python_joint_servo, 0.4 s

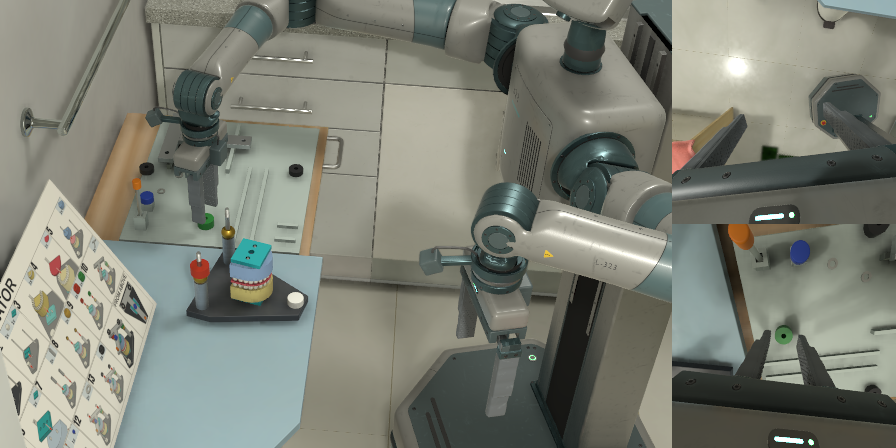R joints 93 31 -96 88 -88 85 -92, 668 -171 29, 0 0 -100, -52 -86 0, 44. L joints 18 114 1 123 120 -93 31, 355 487 254, 0 0 -100, 0 -100 0, 128. Torso joints 608. Base. Camera 757 1380 1319, -16 -74 -65, -98 19 3
right.servo_j([1.616, 0.547, -1.682, 1.541, -1.534, 1.484, -1.609])
right.gripper.move(0.044)
left.servo_j([0.312, 1.984, 0.018, 2.149, 2.092, -1.631, 0.532])
left.gripper.move(0.128)
torso.move(0.608)
base.move(0.000, 0.000, 0.000)

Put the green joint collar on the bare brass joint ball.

right.servo_j([1.579, 0.543, -1.694, 1.535, -1.564, 1.453, -1.608])
left.servo_j([0.313, 1.984, 0.018, 2.149, 2.092, -1.631, 0.532])
base.move(0.000, 0.000, 0.001)
